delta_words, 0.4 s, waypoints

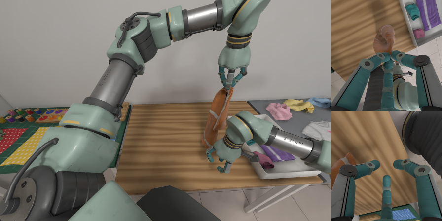R 222 510 272, -5 100 5, -84 -1 -54, 31, tips 0 -24 146, 20 12 147, -20 12 147. L 234 226 428, 17 97 17, 97 -19 12, 4, tips 0 19 147, 4 2 148, -6 1 148. Base. Head 37 39. Camera 1439, 0 63 77, 100 0 0

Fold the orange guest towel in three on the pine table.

R right 1 near 1 tipaway 0 close 1t500499500i500500500m500500500 L right 2 near 1 tipaway 0 open 16t500483491i474511480m528512480 B500500500 E500500
